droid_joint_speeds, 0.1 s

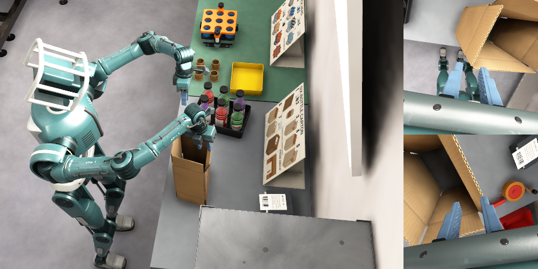R joints 109 7 -92 52 99 -95 -33, 594 -52 1234, 16 0 -99, 96 -22 15, 31. L joints 105 34 -74 81 109 -104 53, 492 140 1281, 0 -25 -97, -1 -97 25, 26. Torso joints 498. Base. Camera 723 -1049 2703, -8 58 -81, 99 11 -2

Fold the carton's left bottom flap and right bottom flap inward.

[0.12, 0.13, -0.16, -0.02, 0.42, -0.11, 1.19, 0.77, -0.06, -0.17, -0.05, -0.12, -0.08, 0.11, 0.00, 0.76, 0.009, 0.000, 0.000, 0.00]
